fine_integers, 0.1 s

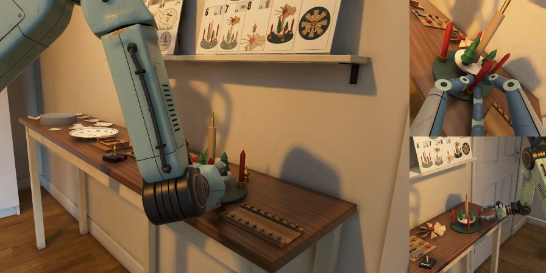R 456 -153 56, 83 48 -27, 49 -87 -2, 14, tips 0 -17 147, 14 8 146, -11 7 146. Base. Camera -22 -582 305, 71 67 -22, 69 -72 4
45567,-15285,5596,-22056,-5578,-16579,1397,0,-1661,14691,1369,764,14557,-1067,681,14567,0,0,0

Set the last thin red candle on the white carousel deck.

45579,-15287,5564,-22061,-5592,-16592,1515,0,-1761,14691,1469,864,14557,-1167,781,14567,-7,5,0
